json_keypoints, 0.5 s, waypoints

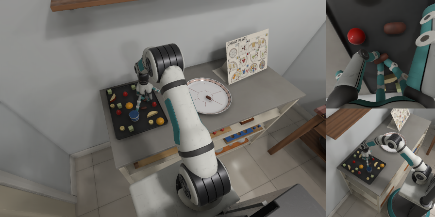R 684 -37 859, 1 0 -100, 92 39 1, 17, tips 0 -16 147, 111 -36 130, 10 14 147, -10 14 147, -109 -35 133. Base. Camera 11 154 1639, 55 -26 -79, -43 -90 0
{"arm": {"points": [683.5, -37.0, 979.2, 667.0, -43.9, 859.1, 701.4, -29.5, 859.3], "thumb": [0.0, -16.4, 146.9], "index": [111.3, -36.1, 130.3], "middle": [9.5, 13.7, 146.8], "ring": [-9.6, 13.8, 147.1], "little": [-108.8, -35.2, 132.9]}, "base": [0.0, 0.0, 0.000]}

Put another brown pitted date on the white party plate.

{"arm": {"points": [683.1, -36.0, 990.9, 673.8, -40.5, 870.9, 692.9, -32.6, 870.9], "thumb": [0.0, -4.4, 140.1], "index": [100.0, -32.3, 139.8], "middle": [4.7, 5.9, 141.2], "ring": [-3.1, 4.0, 141.3], "little": [-100.7, -33.2, 138.9]}, "base": [0.3, 0.1, 0.000]}
